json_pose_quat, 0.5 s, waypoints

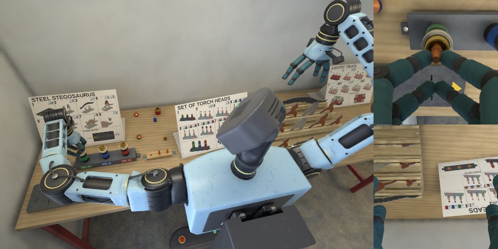R 328 -341 532, 0 0 -100, 0 100 0, 112, tips 19 -66 131, 19 66 131, -19 66 131, -19 -66 131. L 438 585 145, 0 1 -100, 0 -100 -1, 5, tips 19 11 130, 19 -10 130, -19 -7 129, -19 6 129. Base. Camera -176 232 922, 65 -18 -74, -21 -98 5
{"right": {"position": [0.328, -0.341, 0.532], "rotation": [0.001, 0.000, -1.000, 0.000], "gripper": 0.112, "thumb": [0.019, -0.066, 0.131], "index": [0.019, 0.066, 0.131], "middle": [-0.019, 0.066, 0.131], "ring": [-0.019, -0.066, 0.131]}, "left": {"position": [0.438, 0.585, 0.145], "rotation": [0.003, -1.000, -0.001, 0.000], "gripper": 0.005, "thumb": [0.019, 0.011, 0.130], "index": [0.019, -0.010, 0.130], "middle": [-0.019, -0.007, 0.129], "ring": [-0.019, 0.006, 0.129]}, "base": [0.000, 0.000, 0.000]}

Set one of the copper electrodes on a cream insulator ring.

{"right": {"rotation": [0.002, 0.000, -1.000, 0.000]}, "left": {"position": [0.438, 0.586, 0.142], "gripper": 0.000, "thumb": [0.019, 0.006, 0.129], "index": [0.019, -0.004, 0.128], "middle": [-0.019, -0.004, 0.127], "ring": [-0.019, 0.003, 0.127]}}
